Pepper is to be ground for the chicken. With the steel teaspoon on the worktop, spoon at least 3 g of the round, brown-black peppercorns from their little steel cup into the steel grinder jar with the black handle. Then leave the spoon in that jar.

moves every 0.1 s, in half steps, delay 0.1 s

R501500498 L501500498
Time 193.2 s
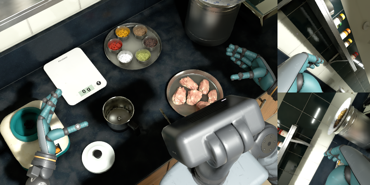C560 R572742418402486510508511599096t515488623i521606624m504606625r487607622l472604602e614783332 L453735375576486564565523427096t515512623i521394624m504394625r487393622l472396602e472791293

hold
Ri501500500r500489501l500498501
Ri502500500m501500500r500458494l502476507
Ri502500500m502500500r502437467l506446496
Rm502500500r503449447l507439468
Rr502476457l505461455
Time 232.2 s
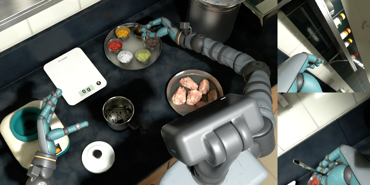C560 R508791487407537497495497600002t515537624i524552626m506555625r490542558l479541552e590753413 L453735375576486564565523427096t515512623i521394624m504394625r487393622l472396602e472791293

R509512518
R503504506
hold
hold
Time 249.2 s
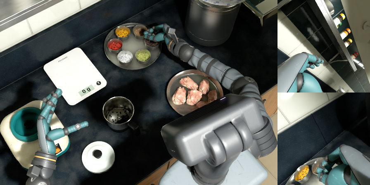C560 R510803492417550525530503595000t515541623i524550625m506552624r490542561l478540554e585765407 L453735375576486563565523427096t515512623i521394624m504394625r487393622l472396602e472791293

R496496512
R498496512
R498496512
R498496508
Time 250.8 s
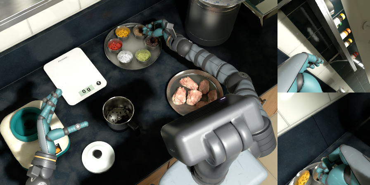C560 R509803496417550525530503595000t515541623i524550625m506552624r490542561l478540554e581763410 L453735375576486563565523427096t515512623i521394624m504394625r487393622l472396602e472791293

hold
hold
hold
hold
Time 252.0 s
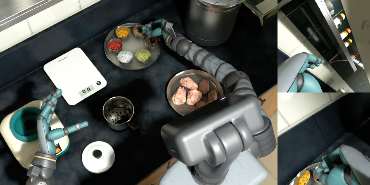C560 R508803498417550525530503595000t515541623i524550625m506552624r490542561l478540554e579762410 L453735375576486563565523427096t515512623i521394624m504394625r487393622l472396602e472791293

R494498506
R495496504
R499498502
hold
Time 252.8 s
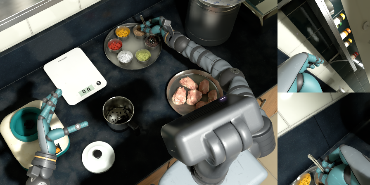C560 R507803500417550525530503595000t515541623i524550625m506551625r490542560l478540554e575760411 L453735375576486563565523427096t515512623i521394624m504394625r487393622l472396602e472791293

hold
Rr500501498l500501498
hold
hold
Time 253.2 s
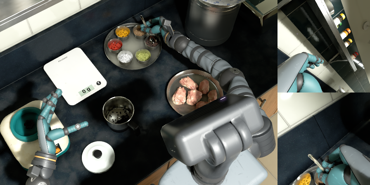C560 R507803500417550525530503595000t515542624i523550625m506551625r490542558l478541553e575760411 L453735375576486563565523427096t515512623i521394624m504394625r487393622l472396602e472791293

Rr500500499
hold
hold
hold
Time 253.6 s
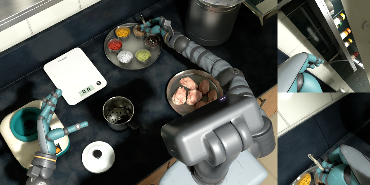C560 R507803500417550525530503595000t515542624i523550625m506551625r490542557l478541552e575760411 L453735375576486563565523427096t515512623i521394624m504394625r487393622l472396602e472791293

hold
hold
hold
hold
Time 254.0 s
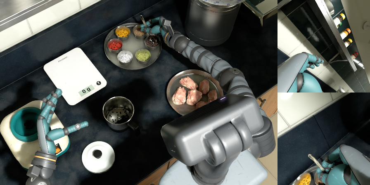C560 R507803500417550525530503595000t515542624i523550625m506551625r490542557l478541552e575760411 L453735375576486563565523427096t515512623i521394624m504394625r487393622l472396602e472791293

hold
hold
hold
hold
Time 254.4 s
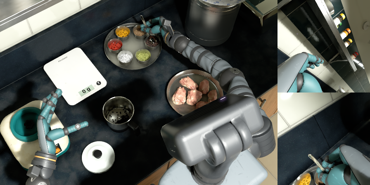C560 R507803500417550525530503595000t515542624i523550625m506551625r490542557l478541552e575760411 L453735375576486563565523427096t515512623i521394624m504394625r487393622l472396602e472791293

hold
hold
hold
hold
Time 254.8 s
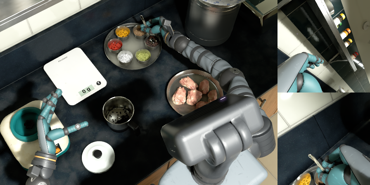C560 R507803500417550525530503595000t515542624i523550625m506551625r490542557l478541552e575760411 L453735375576486563565523427096t515512623i521394624m504394625r487393622l472396602e472791293

hold
hold
hold
hold
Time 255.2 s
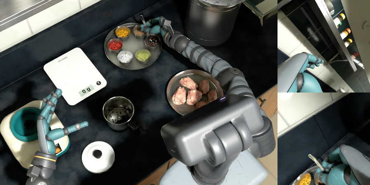C560 R507803500417550525530503595000t515542624i523550625m506551625r490542557l478541552e575760411 L453735375576486563565523427096t515512623i521394624m504394625r487393622l472396602e472791293

hold
hold
hold
hold
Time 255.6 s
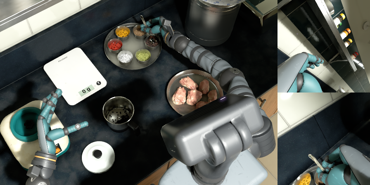C560 R507803500417550525530503595000t515542624i523550625m506551625r490542557l478541552e575760411 L453735375576486563565523427096t515512623i521394624m504394625r487393622l472396602e472791293

hold
hold
hold
hold
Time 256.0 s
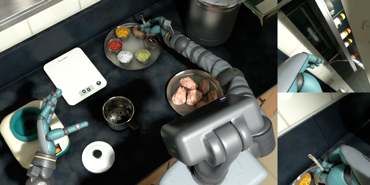C560 R507803500417550525530503595000t515542624i523550625m506551625r490542557l478541552e575760411 L453735375576486563565523427096t515512623i521394624m504394625r487393622l472396602e472791293

hold
hold
hold
hold
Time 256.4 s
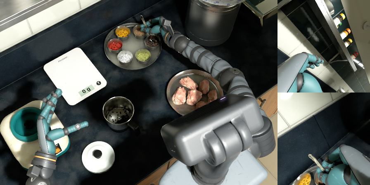C560 R507803500417550525530503595000t515542624i523550625m506551625r490542557l478541552e575760411 L453735375576486563565523427096t515512623i521394624m504394625r487393622l472396602e472791293

hold
hold
hold
hold
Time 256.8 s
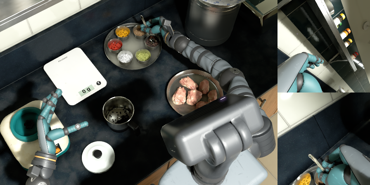C560 R507803500417550525530503595000t515542624i523550625m506551625r490542557l478541552e575760411 L453735375576486563565523427096t515512623i521394624m504394625r487393622l472396602e472791293

hold
hold
hold
hold
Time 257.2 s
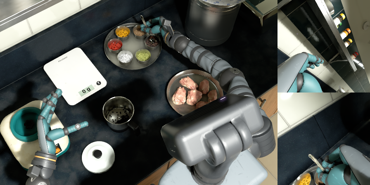C560 R507803500417550525530503595000t515542624i523550625m506551625r490542557l478541552e575760411 L453735375576486563565523427096t515512623i521394624m504394625r487393622l472396602e472791293

hold
hold
hold
hold
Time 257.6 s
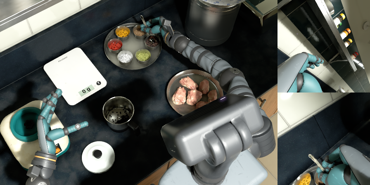C560 R507803500417550525530503595000t515542624i523550625m506551625r490542557l478541552e575760411 L453735375576486563565523427096t515512623i521394624m504394625r487393622l472396602e472791293

hold
hold
hold
hold
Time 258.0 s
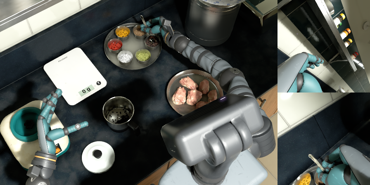C560 R507803500417550525530503595000t515542624i523550625m506551625r490542557l478541552e575760411 L453735375576486563565523427096t515512623i521394624m504394625r487393622l472396602e472791293

hold
hold
hold
hold
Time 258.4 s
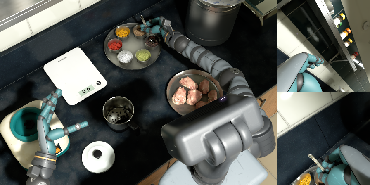C560 R507803500417550525530503595000t515542624i523550625m506551625r490542557l478541552e575760411 L453735375576486563565523427096t515512623i521394624m504394625r487393622l472396602e472791293

R501496494
L501504498
Re503506504 L501512498e498512504
R500498496e509514505 L502520496e496522503
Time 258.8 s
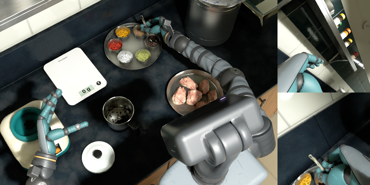C560 R507803500417550525530503595000t515542624i523550625m506551625r490542557l478541552e576760412 L453738375576486563565523427096t515512623i521394624m504394625r487393622l472396602e472792293

Re512518507 L502526496e496528503
R502494496e512518507 L501530498e495532504
Re512520507 L501534498e497536505
Re512522507 L501536498e498536504
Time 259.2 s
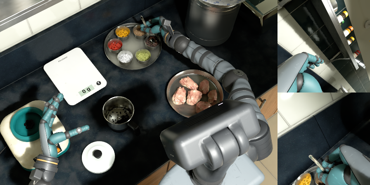C560 R507803500417550525530503595000t515542624i523550625m506551625r490542557l478541552e580765413 L453745375576486563565523427096t515512623i521394624m504394625r487393622l472396602e472799293

Re508520506 L499536497e496536503
R500498496e506518506 L500532496e496534503
Re504516505 L502526496e496528503
Re500512504 L501520498e496522503
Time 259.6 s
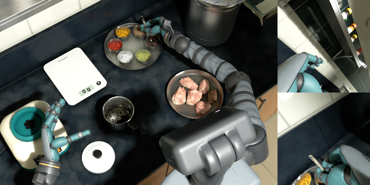C560 R507802500417550525530503595000t515542624i523550625m506551625r490542557l478541552e582769414 L453752375576486563565523427096t515512623i521394624m504394625r487393622l472396602e472806293

L501514498e498514504
R502500496
hold
hold
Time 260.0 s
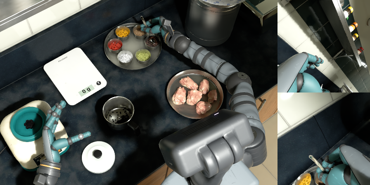C560 R507802500417550525530503595000t515542624i523550625m506551625r490542557l478541552e583770414 L453753375576486563565523427096t515512623i521394624m504394625r487393622l472396602e472808293

hold
hold
hold
hold
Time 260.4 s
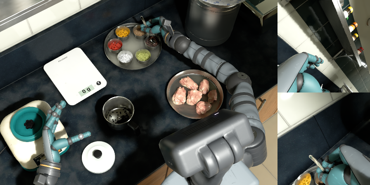C560 R507803500417550525530503595000t515542624i523550625m506551625r490542557l478541552e583770414 L453753375576486563565523427096t515512623i521394624m504394625r487393622l472396602e472808293

hold
hold
hold
hold
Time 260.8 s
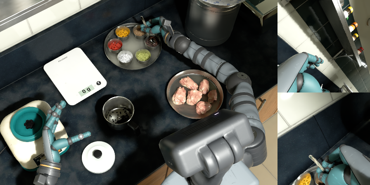C560 R507803500417550525530503595000t515542624i523550625m506551625r490542557l478541552e583770414 L453753375576486563565523427096t515512623i521394624m504394625r487393622l472396602e472808293

hold
hold
hold
hold
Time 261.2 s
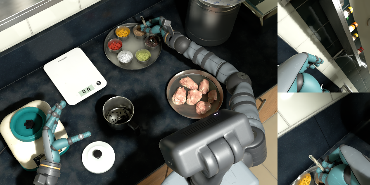C560 R507803500417550525530503595000t515542624i523550625m506551625r490542557l478541552e583770414 L453753375576486563565523427096t515512623i521394624m504394625r487393622l472396602e472808293

hold
hold
hold
hold
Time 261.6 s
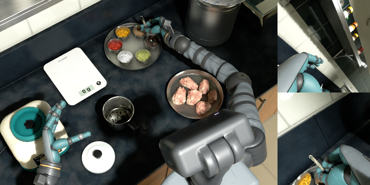C560 R507803500417550525530503595000t515542624i523550625m506551625r490542557l478541552e583770414 L453753375576486563565523427096t515512623i521394624m504394625r487393622l472396602e472808293

hold
hold
hold
hold
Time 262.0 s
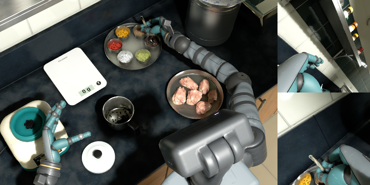C560 R507803500417550525530503595000t515542624i523550625m506551625r490542557l478541552e583770414 L453753375576486563565523427096t515512623i521394624m504394625r487393622l472396602e472808293

hold
hold
hold
hold
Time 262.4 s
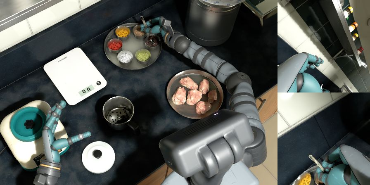C560 R507803500417550525530503595000t515542624i523550625m506551625r490542557l478541552e583770414 L453753375576486563565523427096t515512623i521394624m504394625r487393622l472396602e472808293

hold
hold
hold
hold
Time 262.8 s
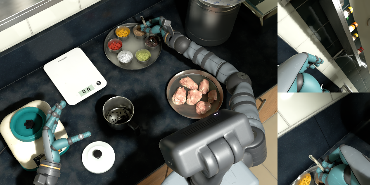C560 R507803500417550525530503595000t515542624i523550625m506551625r490542557l478541552e583770414 L453753375576486563565523427096t515512623i521394624m504394625r487393622l472396602e472808293

hold
hold
hold
hold
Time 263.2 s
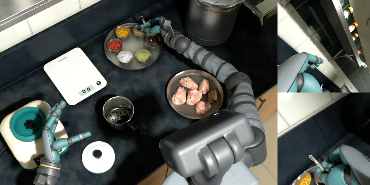C560 R507803500417550525530503595000t515542624i523550625m506551625r490542557l478541552e583770414 L453753375576486563565523427096t515512623i521394624m504394625r487393622l472396602e472808293

hold
hold
hold
hold
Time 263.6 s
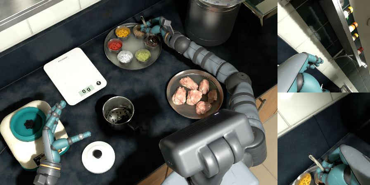C560 R507803500417550525530503595000t515542624i523550625m506551625r490542557l478541552e583770414 L453753375576486563565523427096t515512623i521394624m504394625r487393622l472396602e472808293

hold
hold
hold
hold
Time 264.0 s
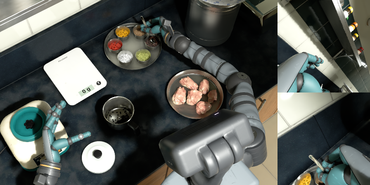C560 R507803500417550525530503595000t515542624i523550625m506551625r490542557l478541552e583770414 L453753375576486563565523427096t515512623i521394624m504394625r487393622l472396602e472808293

hold
hold
hold
hold
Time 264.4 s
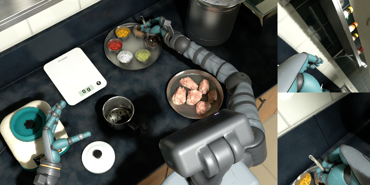C560 R507803500417550525530503595000t515542624i523550625m506551625r490542557l478541552e583770414 L453753375576486563565523427096t515512623i521394624m504394625r487393622l472396602e472808293

hold
hold
hold
hold
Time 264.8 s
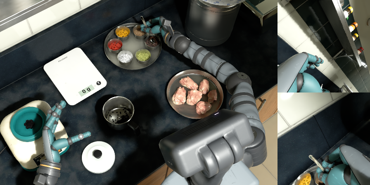C560 R507803500417550525530503595000t515542624i523550625m506551625r490542557l478541552e583770414 L453753375576486563565523427096t515512623i521394624m504394625r487393622l472396602e472808293

hold
hold
hold
hold
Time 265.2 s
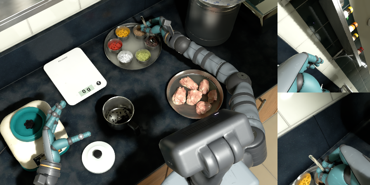C560 R507803500417550525530503595000t515542624i523550625m506551625r490542557l478541552e583770414 L453753375576486563565523427096t515512623i521394624m504394625r487393622l472396602e472808293

hold
hold
hold
hold
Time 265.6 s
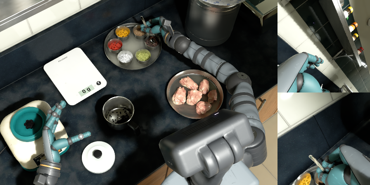C560 R507803500417550525530503595000t515542624i523550625m506551625r490542557l478541552e583770414 L453753375576486563565523427096t515512623i521394624m504394625r487393622l472396602e472808293

hold
hold
hold
hold
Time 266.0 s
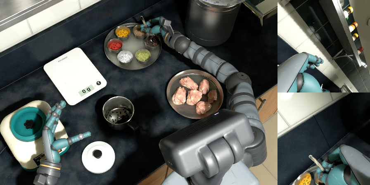C560 R507803500417550525530503595000t515542624i523550625m506551625r490542557l478541552e583770414 L453753375576486563565523427096t515512623i521394624m504394625r487393622l472396602e472808293

hold
hold
hold
hold
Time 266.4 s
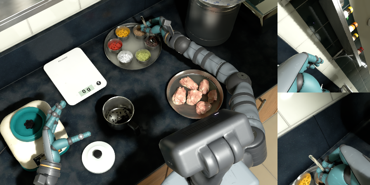C560 R507803500417550525530503595000t515542624i523550625m506551625r490542557l478541552e583770414 L453753375576486563565523427096t515512623i521394624m504394625r487393622l472396602e472808293

hold
hold
hold
hold
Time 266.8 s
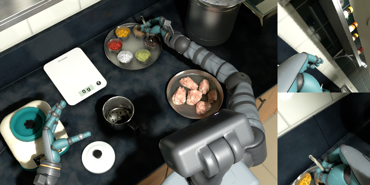C560 R507803500417550525530503595000t515542624i523550625m506551625r490542557l478541552e583770414 L453753375576486563565523427096t515512623i521394624m504394625r487393622l472396602e472808293

hold
hold
hold
hold
